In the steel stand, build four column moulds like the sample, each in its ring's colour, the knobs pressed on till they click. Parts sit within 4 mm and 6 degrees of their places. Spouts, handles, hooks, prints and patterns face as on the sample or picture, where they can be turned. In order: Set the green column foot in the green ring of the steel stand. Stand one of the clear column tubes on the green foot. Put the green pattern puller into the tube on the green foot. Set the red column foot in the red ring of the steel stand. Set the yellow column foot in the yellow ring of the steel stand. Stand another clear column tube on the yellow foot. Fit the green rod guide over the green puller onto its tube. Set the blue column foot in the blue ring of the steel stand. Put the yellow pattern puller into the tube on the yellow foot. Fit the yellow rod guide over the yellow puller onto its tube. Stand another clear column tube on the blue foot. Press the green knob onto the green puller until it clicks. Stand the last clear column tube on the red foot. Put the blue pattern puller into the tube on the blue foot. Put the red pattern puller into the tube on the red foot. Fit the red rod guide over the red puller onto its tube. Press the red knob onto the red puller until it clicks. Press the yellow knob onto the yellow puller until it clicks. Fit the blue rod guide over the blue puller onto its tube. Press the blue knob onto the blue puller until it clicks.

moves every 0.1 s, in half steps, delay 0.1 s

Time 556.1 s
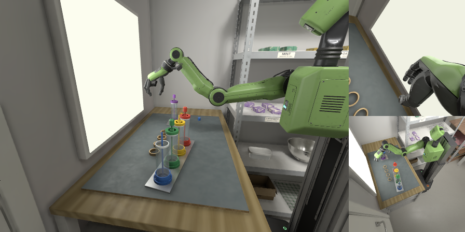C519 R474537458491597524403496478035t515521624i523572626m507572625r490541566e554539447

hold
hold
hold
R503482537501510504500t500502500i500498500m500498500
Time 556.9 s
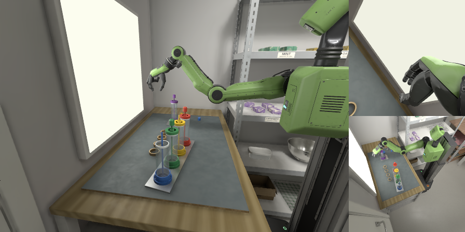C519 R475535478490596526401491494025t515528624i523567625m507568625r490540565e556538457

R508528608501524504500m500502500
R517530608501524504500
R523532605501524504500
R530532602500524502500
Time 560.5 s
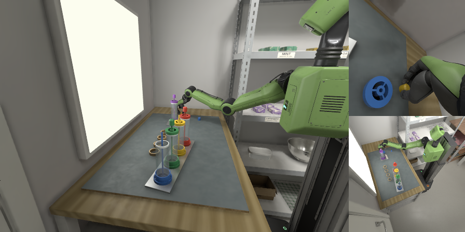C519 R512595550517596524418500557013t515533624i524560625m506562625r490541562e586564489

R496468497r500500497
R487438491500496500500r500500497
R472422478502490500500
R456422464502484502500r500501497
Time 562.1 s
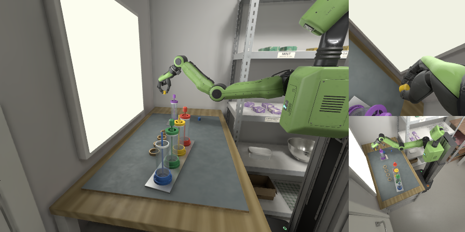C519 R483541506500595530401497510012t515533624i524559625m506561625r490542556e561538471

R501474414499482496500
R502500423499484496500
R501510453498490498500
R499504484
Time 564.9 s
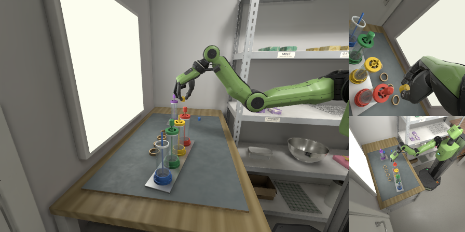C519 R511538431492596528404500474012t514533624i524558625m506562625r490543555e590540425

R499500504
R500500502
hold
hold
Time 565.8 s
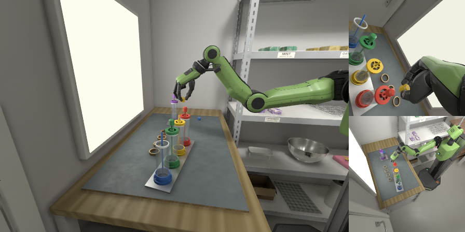C519 R511538432492596528403500474012t514533624i524558625m506562625r490543555e590540425

R485490421500480500500
R481494404500478500500
R484508409500480500500
R489532436500484500500
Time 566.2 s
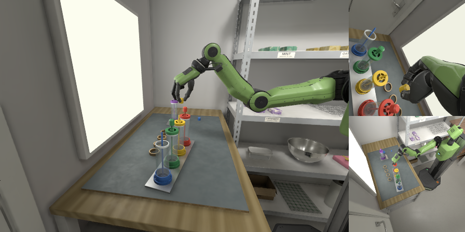C519 R507538416489596527408500461012t514533624i524558625m506562625r490543555e589537415

R493550464500490500500
R497538483
R499512494
hold
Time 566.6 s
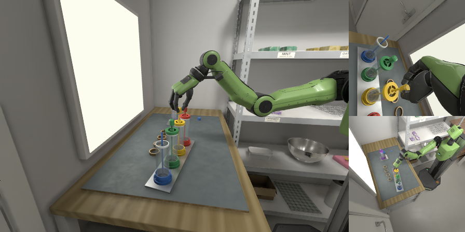C519 R506545409487596526410500456012t514533624i524558625m506562625r490543555e590541413

hold
R500498500490512500500
R500498502482522500500
R502498502487516502500
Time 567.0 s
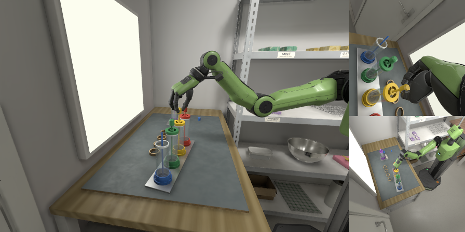C519 R506545408488597522408498461012t514533624i524558625m506562625r490543555e590542413

R502498500496506501500
R500500500
hold
hold
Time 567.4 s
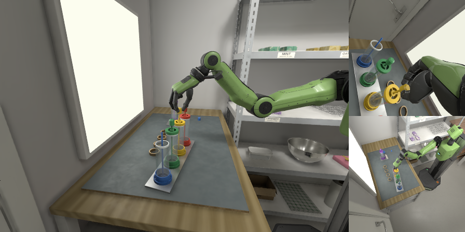C519 R506545408489598519406496466012t514533624i524558625m506562625r490543555e590542413

hold
R500502500498502500500
R500508500
R500516500
R500518500
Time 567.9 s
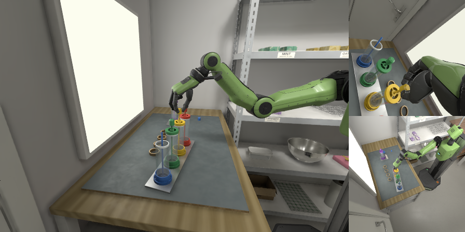C519 R506547408489598518406496467012t514533624i524558625m506562625r490543555e591543413

R500512500
hold
hold
R500510500t503517494i498492496m500491496r500500501
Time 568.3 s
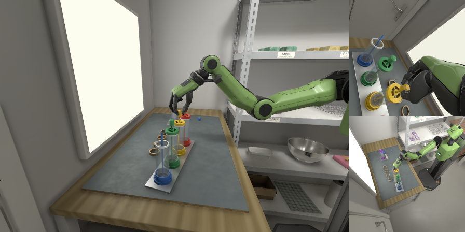C519 R506548408489598518406496467012t514533624i524558625m506562625r490543555e591545413

R500520500t504527488i497486494m500486493
R500524500t505532485i497484493m499484492
R500526500
R500526500
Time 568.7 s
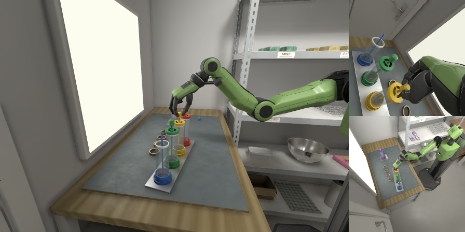C519 R506550408488598518406495467010t514534623i523558624m505561624r490543556e592547413

Ri497484493m500483492
Rt505530486
hold
R498522502t504524490i498488495m500487494
R498512502t501508498i499496499m500495499
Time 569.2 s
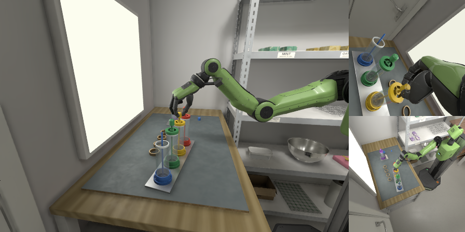C519 R506551408488598518406494467010t514534623i523558624m506561624r490543556e592547413

R498502502t500499500i500501500m500501500
R498502502t500498500i500503500m500502500
Rt500498500i500504500m500503500
Rt500497500i500504500m499504500
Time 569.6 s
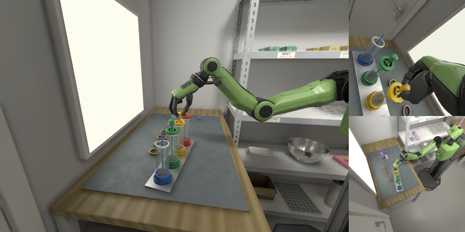C519 R506550409489598518406496467015t514531623i523560624m506564625r490543556e591546413

Rt501489500i500510501m500510500r500498504
R500498500t501490501m500508501r500499505
Rt501493501i500507501m501505501r500499505
Rt501497500i500505500m501502500r500499505
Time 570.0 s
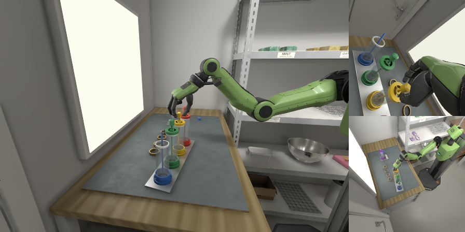C519 R506551409489598518406496467034t515522624i523570625m505572625r490542560e591546413

R498498502t500490500i500511500m501509500r500499504
R495490503500502500500t500488500i500513500m500512500r500499504
R495464503m500510500
R502438511500504500500
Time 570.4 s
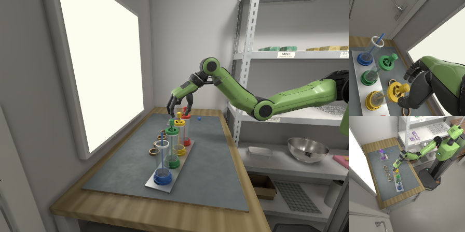C519 R505549409490598518405496468055t515512624i523582625m506582626r490541565e591543414

R514440542500510500500
R524460574500518502500
R527484595498524502500
R530502602498526498500
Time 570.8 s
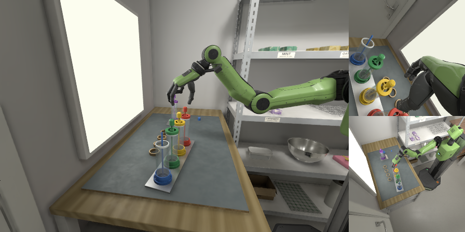C519 R509538420490598519403495477060t515509624i523584625m506585625r490541566e590541421

R530512602501526496500
R530514600501526496500
R530516602501526496500
R532518604501526494500
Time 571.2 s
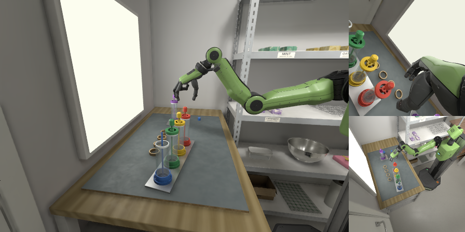C519 R516540442497598520400497497060t515509624i523584625m506585625r490541566e592545434

R532518603503526496500
R530518594502524498500
R519510559502514498500
hold
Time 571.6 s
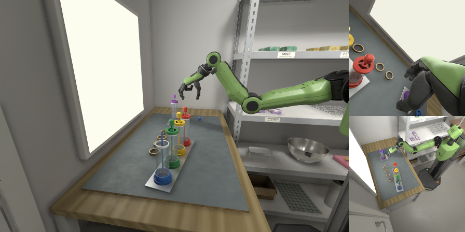C519 R522544463503598521401499516060t515509624i523584625m506585625r490541566e596547444

hold
hold
R502502502 B501500501
B508500511
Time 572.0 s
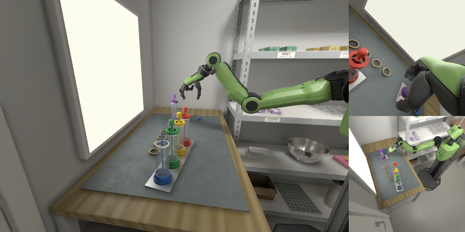C519 R522544464503598522401499516060t515509624i523584625m506585625r490541566e596547444

B520500528
R493502494 B533501544
R489506494 B540502553
B540502554
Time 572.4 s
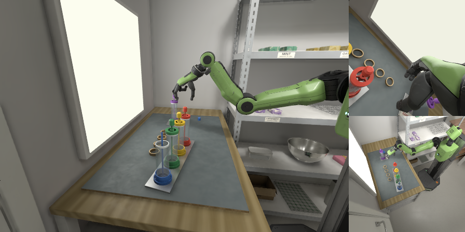C519 R504544447500598522400499506060t515509624i523584625m506585625r490541566e575547432

B534501544
B523501529
B509500511
R505496503 B505500491
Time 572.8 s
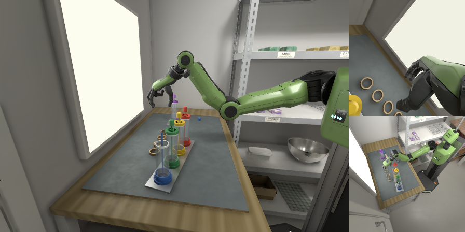C519 R483545423499598522400500494060t515509624i523585625m506585625r490541566e560547421

R507494504 B511500472
R500500502 B520499456
R492506500 B527499444
R495504503 B530498437
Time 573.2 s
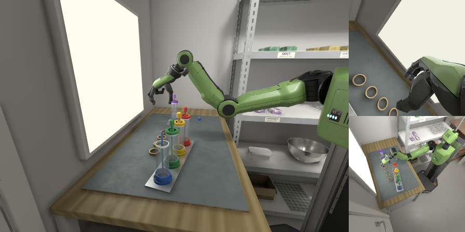C519 R484544440500598522400499504060t515509624i523585625m506585625r490541566e559547432

R502500502500502500500 B531498435
B528498440
R500498498500500500500 B524499450
B517499464
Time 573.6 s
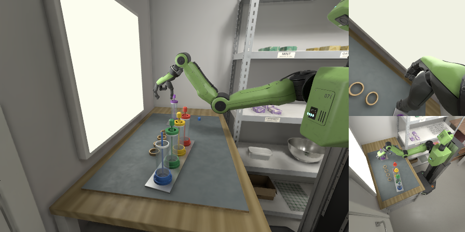C519 R487544473505598521403500523060t515509624i523585625m506585625r490541566e559547449

B509500482
R503498496
hold
hold
